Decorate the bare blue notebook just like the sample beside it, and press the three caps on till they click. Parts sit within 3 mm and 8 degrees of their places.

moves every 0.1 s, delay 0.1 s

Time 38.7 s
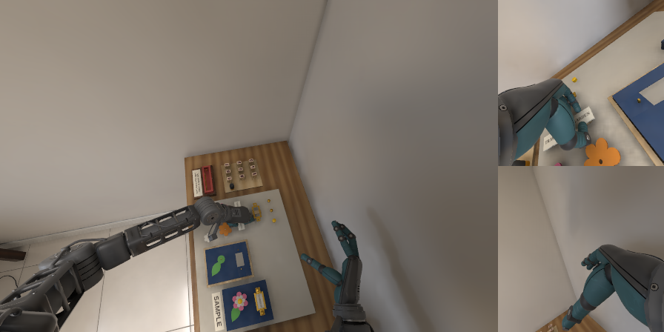C560 R545638276455538581566453559096t515488623i521606624m504606625r487607622e549629133 L491714305501600499402500480012t517473607i518436608m506456570r490460562e396634259

L500474471499500500500
L500482454498500500500m500500497r500499497
L499491446498500499500
L499500445498500499500
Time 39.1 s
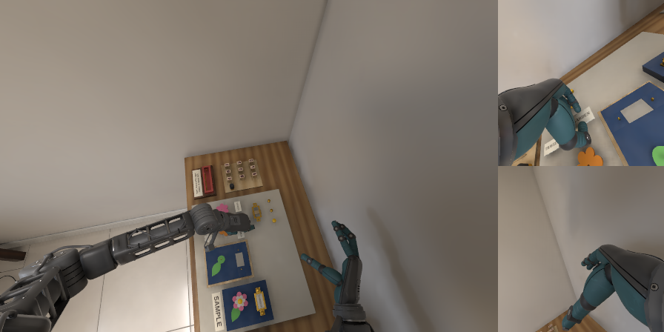C560 R545638276455538581566453559096t515488623i521606624m504606625r487607622e549629133 L491705292501600498402500480011t517472607i518436609m506456567r490459559e389632255

L499508446498499499500m500499498r500499499
L500515457498499500500
L500522474
L500520491
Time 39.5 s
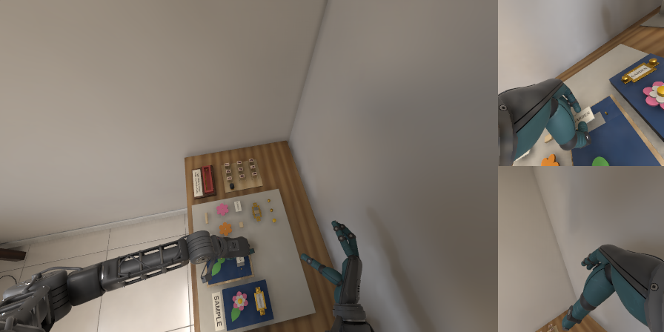C560 R545638276455538581566453559096t515488623i521606624m504606625r487607622e549629133 L490708273502600495402501479012t517472607i518436609m506455565r490458557e385633244

L500511498
L500503500
hold
hold
L500502501502501497500
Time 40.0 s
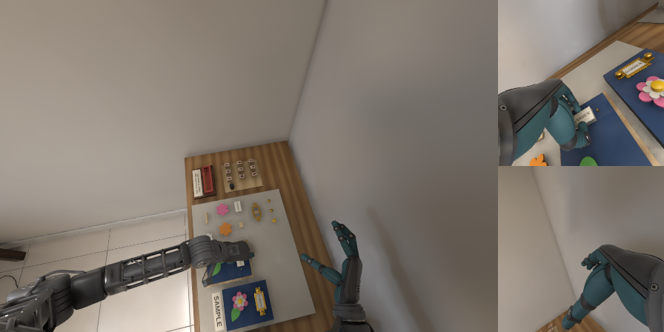C560 R545638276455538581566453559096t515488623i521606624m504606625r487607622e549629133 L490713271502600495402500479012t517472607i518436609m506455564r490458557e386634243

L500504501504501495500
L499505501504501496500
L499504500
hold
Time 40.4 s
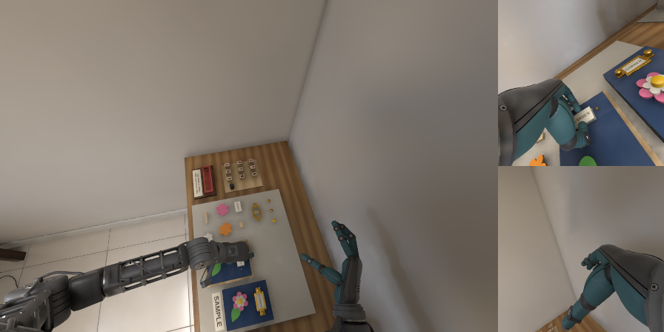C560 R545638276455538581566453559096t515488623i521606624m504606625r487607622e549629133 L491714272506600499402506480012t517472607i518436609m506455564r490458557e385634242

L499501499
L499501498499500501500
L499501498
L500501499497500503500
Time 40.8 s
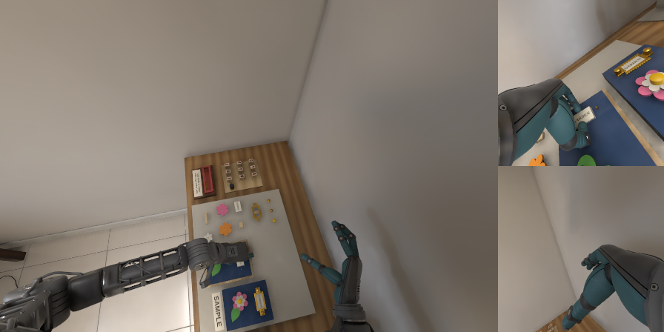C560 R545638276455538581566453559096t515488623i521606624m504606625r487607622e549629133 L490714272506600499402506480012t517472607i517436609m506455564r490458557e385634242

L500501500496500504500
hold
hold
hold
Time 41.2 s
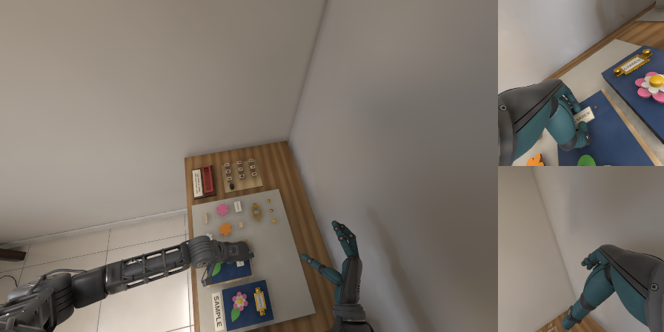C560 R545638276455538581566453559096t515488623i521606624m504606625r487607622e549629133 L490715272502600495402501480012t517472607i518436609m506455564r490458557e386634243

L500501500t500499499i501504498
L500502500t501500500i500501500
L500500500t500502500i500498500
L500496500t499505500i499495500
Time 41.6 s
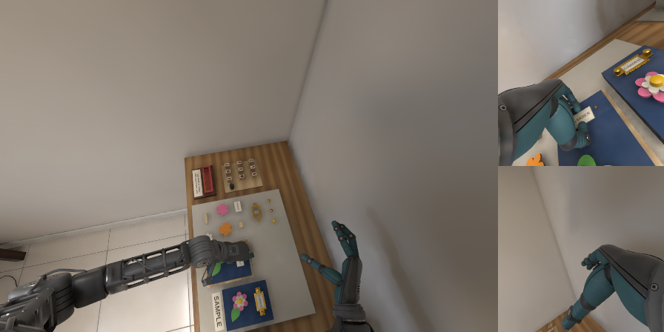C560 R545638276455538581566453559096t515488623i521606624m504606625r487607622e549629133 L490715272502600495402501480012t518473607i518436609m506455564r490458557e386634243

L501487501t498509501i498487500m500501502r500501502
L502478506t498510501i498487499m500501505r500501505
L507475520t498506500i499492499m500501507r500502506
L512479535501500501500t500503499m500500506r500501505
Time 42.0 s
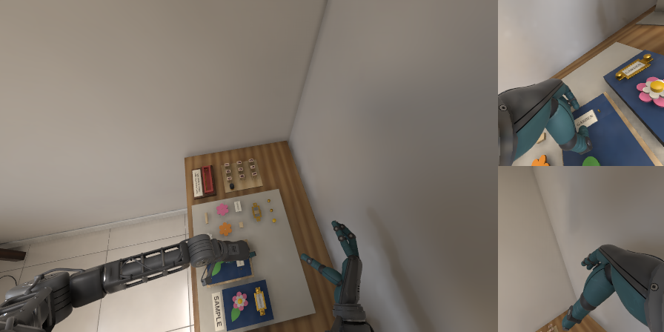C560 R545638276455538581566453559096t515488623i521606624m504606625r487607622e549629133 L490710272502600495402501480026t516481608i516425609m506456567r490459559e385633244

L517487546m500500505r500501504
L519494549501500500500
L519498549501500500500
L518499549
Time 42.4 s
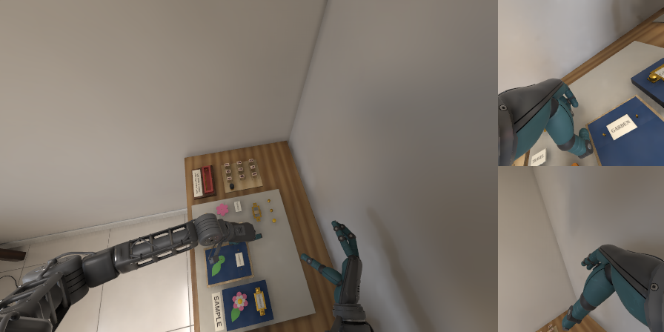C560 R545638276455538581566453559096t515488623i521606624m504606625r487607622e549629133 L496705288501600496402501481030t516484607i516422608m506457574r490460565e392634254

L517500549501500501500
L517501549502500501500
L516509544
L514518537
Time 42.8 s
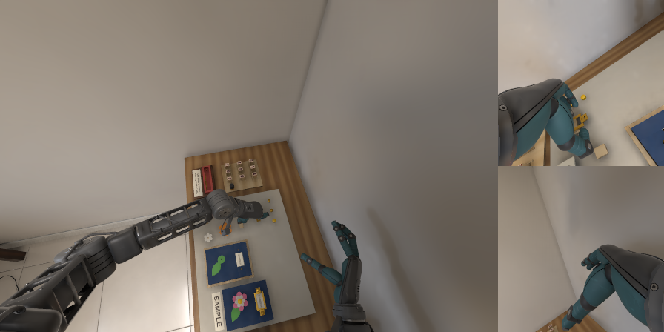C560 R545638276455538581566453559096t515488623i521606624m504606625r487607622e549629133 L503705308500600498402500481030t516484607i516422608m506457574r490460566e404635264

L508525522501500500500
L503524509
L500516501
L500506500
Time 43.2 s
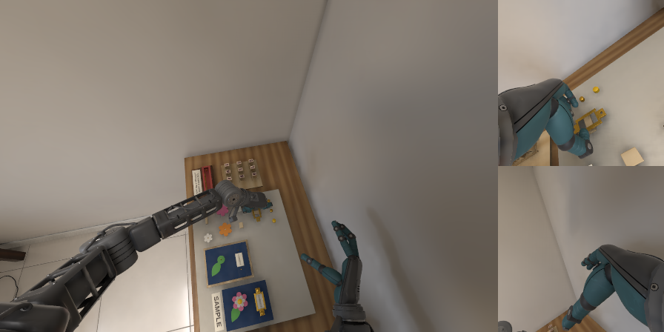C560 R546640273455538581566453559096t515488623i521606624m504606625r487607622e549630130 L509715316500600499402500481030t516484607i516422608m506457574r490460566e415637266

hold
hold
hold
hold
L500506500t501495500i501505500
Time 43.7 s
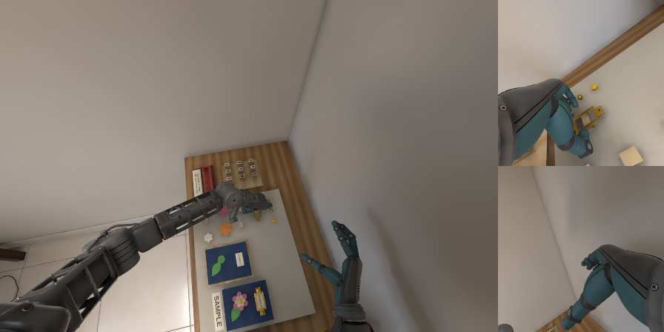C560 R545638276455538581566453559096t515488623i521606624m504606625r487607622e549629133 L507715319500600499402500481030t516484607i516422608m506457574r490460566e415636268

L500512500
L500511499i501505500
Lt500497500i500505500
Li500505500
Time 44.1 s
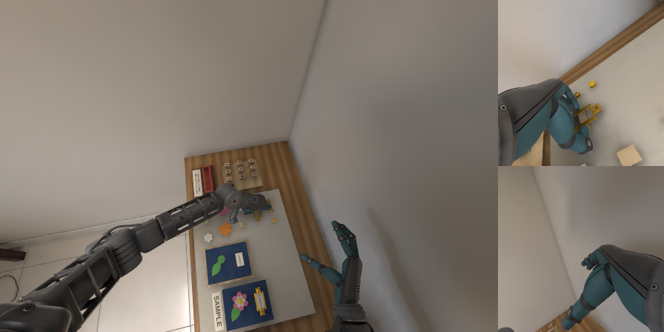C560 R545638276455538581566453559096t515488623i521606624m504606625r487607622e549629133 L507718319500600499402500481023t517480607i517427608m506457574r490460566e416636268

Lt500498500i500505500
Li500500499
Lt501496500i500499500
hold
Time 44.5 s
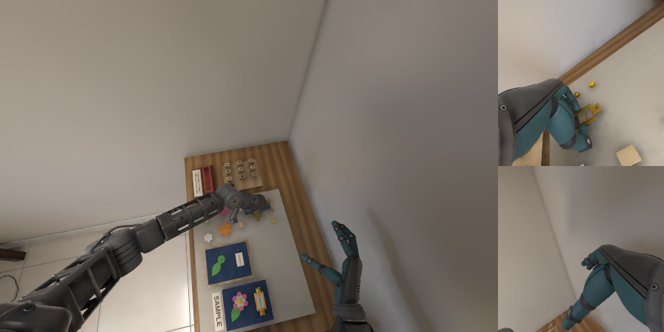C560 R545638276455538581566453559096t515488623i521606624m504606625r487607622e549629133 L507718319500600499402500481018t517477607i517431607m506457574r490460566e416636268

Lt500496499
Lt499499499i500502499
Lt500498498i501505498m500500498r500499499
Lm500500497r500499498
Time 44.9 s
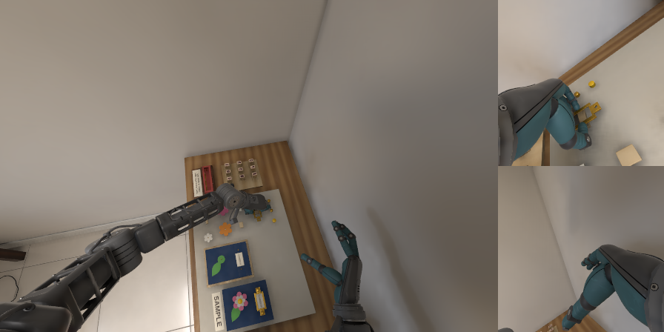C560 R545638276455538581566453559096t515488623i521606624m504606625r487607622e549629133 L507718319500600499402500481016t517475607i517431608m506457574r490460566e416636268

Lt501496499i501505499m500500497r500500497
Lt500495499m500500497r500500497
Lt500494498i501506498m500500497r500500497
Lt500493498i501507498m500500497
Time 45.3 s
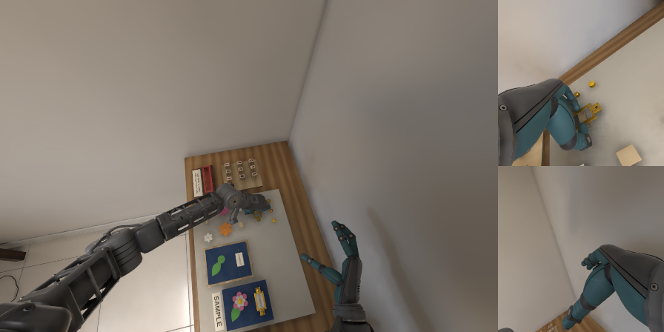C560 R545638276455538581566453559096t515488623i521606624m504606625r487607622e549629133 L507718319500600499402500481016t517475607i517432608m506456570r490459562e416636268

Lt501492497i501508497m500500497r500499498
hold
L500496500t501490497i501509497m500499498r500499498
L500490500
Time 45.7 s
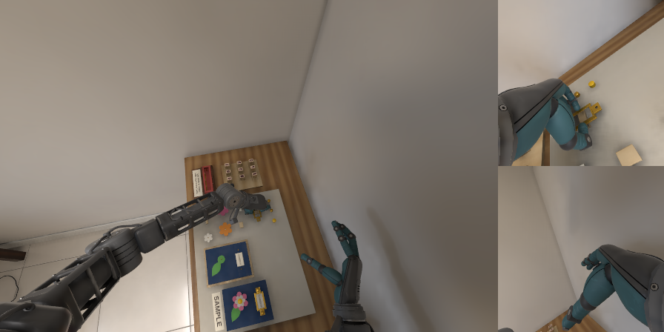C560 R545638276455538581566453559096t515488623i521606624m504606625r487607622e549629133 L507718319500600499402500481016t517475607i517432608m506456567r490458560e416636268

L499479499t501489496i502510496m500499498r500499498
L498471494
L492471478498499499500t501488496i502512495m500500498r500499498
L485478460497499499500
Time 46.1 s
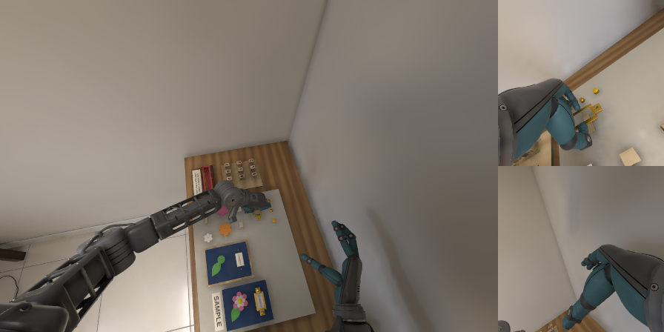C560 R545638276455538581566453559096t515488623i521606624m504606625r487607622e549629133 L507709317500600499402500481017t518475607i518432608m506455565r490457558e412635268

L480489448496499499500
L480496446496499499500
L480500445496499499500
L480501445496499499500
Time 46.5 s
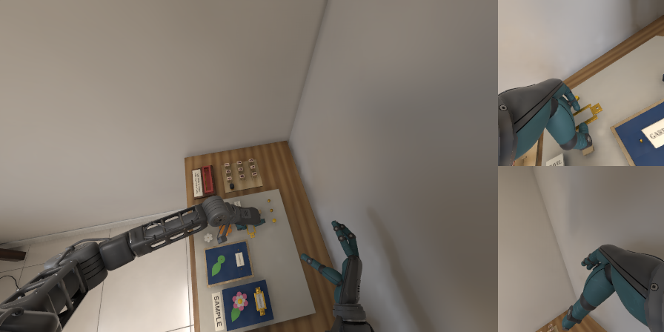C560 R545638276455538581566453559096t515488623i521606624m504606625r487607622e549629133 L499704297502600494402501479017t518475607i517432608m506455564r490457557e398635260

L479503445496499498500
L481506449496499498500
L486513462497500499500
L492519478498500500500
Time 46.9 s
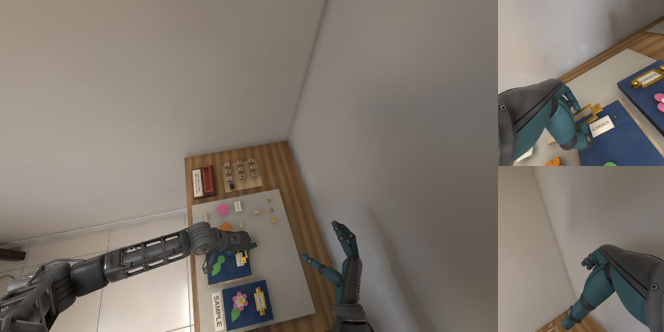C560 R545638276455538581566453559096t515488623i521606624m504606625r487607622e549629133 L491706275504599489403502477017t518475607i517432608m506455564r490457557e386632248

L497515492
hold
hold
hold
L501502500502502503500
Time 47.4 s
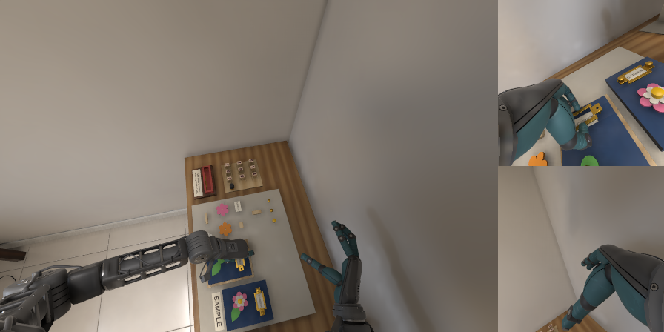C560 R545638276455538581566453559096t515488623i521606624m504606625r487607622e549629133 L490710272504599488403501477017t518475607i517432608m506455564r490457557e385633245

L501504500504504506500
L501504500
L500504500
L499505500
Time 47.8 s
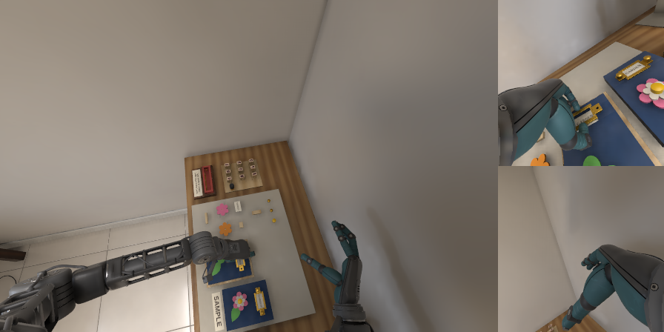C560 R545638276455538581566453559096t515488623i521606624m504606625r487607622e549629133 L490711272499600492402497481017t518475607i517432608m506455564r490457557e386634245

L500505500
L500504500
L500503500
L499502500
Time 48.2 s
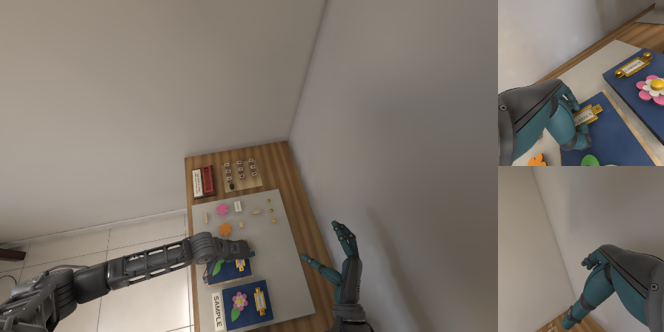C560 R545638276455538581566453559096t515488623i521606624m504606625r487607622e549629133 L490713272499600492402497481017t518475607i517432608m506455564r490457557e387634245

hold
hold
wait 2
L499501500
hold
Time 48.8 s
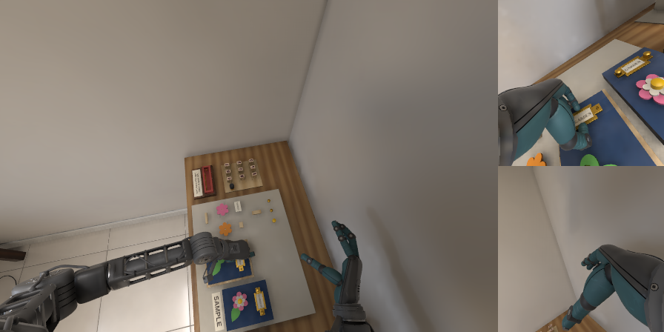C560 R545638276455538581566453559096t515488623i521606624m504606625r487607622e549629133 L490714272499600492402497481017t518475607i517432608m506455564r490457557e387634245

hold
hold
L499501499t500494498i501506498
Lt501500500i500501500
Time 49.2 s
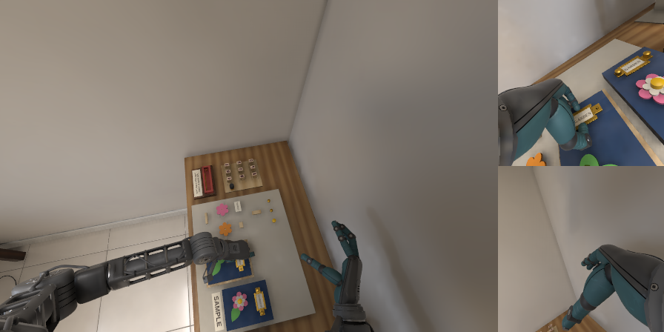C560 R545638276455538581566453559096t515488623i521606624m504606625r487607622e549629133 L490714272499600491402497481017t518475607i517432608m506455564r490457557e387634245

L499500500t500502500i500498500
L500496501t500504500i500496500
L502485504t499503500
L507475509501500500500m500501503r500501502
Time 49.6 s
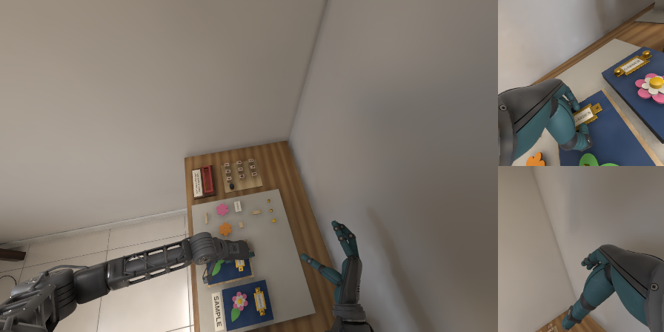C560 R545638276455538581566453559096t515488623i521606624m504606625r487607622e549629133 L489714272499600491402497481019t518477607i517430608m506455564r490457557e387634245

L517475523t499500499m500501506r500501505
L526483538502500500500m500501507r500501505
L533491548502500499500m500500506r500501505
L534496549502500499500m500500505r500501504
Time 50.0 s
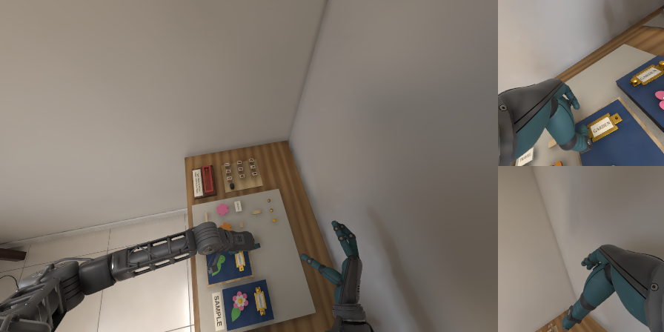C560 R545638276455538581566453559096t515488623i521606624m504606625r487607622e549629133 L495705280499600493402497481021t517478607i517428608m506457569r490458561e391635251

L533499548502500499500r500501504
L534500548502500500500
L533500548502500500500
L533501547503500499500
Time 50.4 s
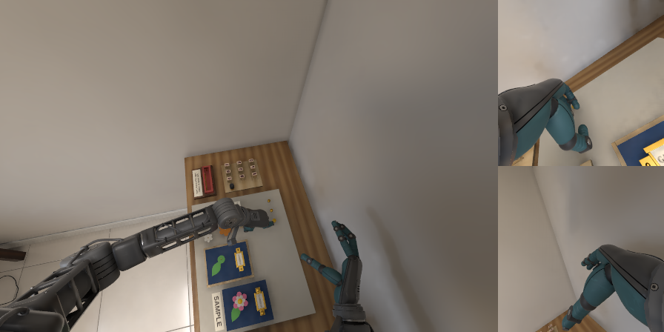C560 R545638276455538581566453559096t515488623i521606624m504606625r487607622e549629133 L509705300499600495402499481021t517478606i517428608m506457574r490459566e407637261

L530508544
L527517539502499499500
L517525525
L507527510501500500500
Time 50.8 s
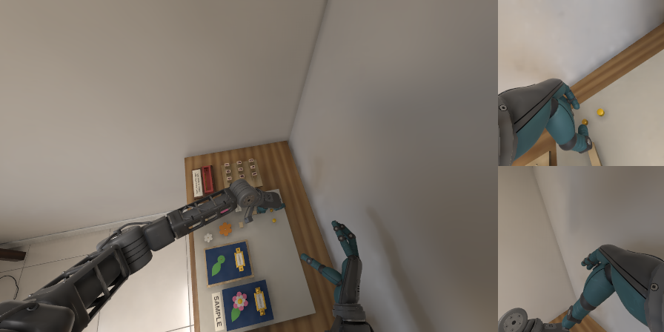C560 R545638276455538581566453559096t515488623i521606624m504606625r487607622e549629133 L522708318500600498402500481021t517478606i517428608m506457574r490459566e425636270

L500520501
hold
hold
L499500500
